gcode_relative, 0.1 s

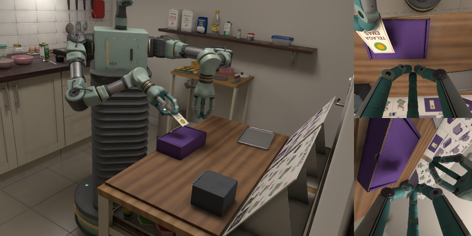R 516 199 991, 65 59 -47, 35 32 88, 0, tips 0 -8 146, 6 4 146, -6 4 147. L 540 317 987, 0 0 -100, -95 31 0, 6, tips 0 11 147, 10 -5 147, -9 -6 146. Base. Camera 1716 -112 1454, -90 24 -37, 23 97 8

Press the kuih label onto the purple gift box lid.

T2 G91 G1 X0.0 Y0.0 Z0.0 A0.0 B0.0 C0.0 S6.1
